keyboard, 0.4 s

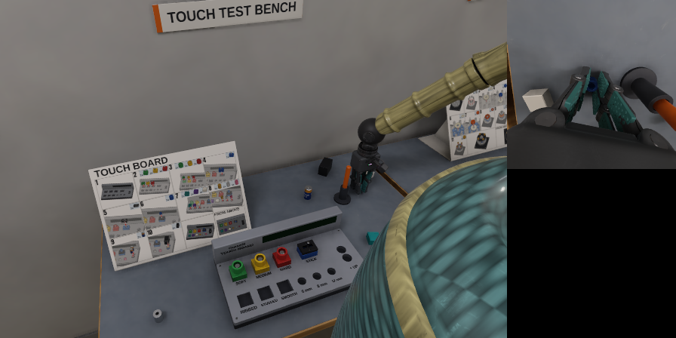R 376 774 901, 1 100 0, -94 1 -33, 16. Base. Camera 799, -1 61 79, 100 1 0

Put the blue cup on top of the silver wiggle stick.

> d2 r58 s21 x16
